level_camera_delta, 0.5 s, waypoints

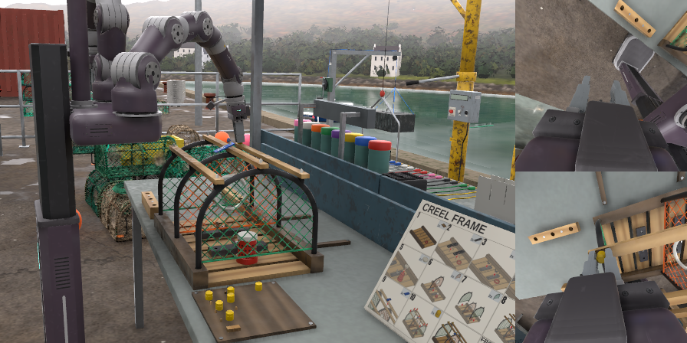R -58 282 1859, 14 99 4, 27 1 -96, 17. L -617 123 1987, 0 100 1, 64 0 -77, 40. Base. Camera 591, 0 21 98, 100 -2 0

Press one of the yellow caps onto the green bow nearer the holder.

R501499499499500501515 L503500502500500500500 B500500500
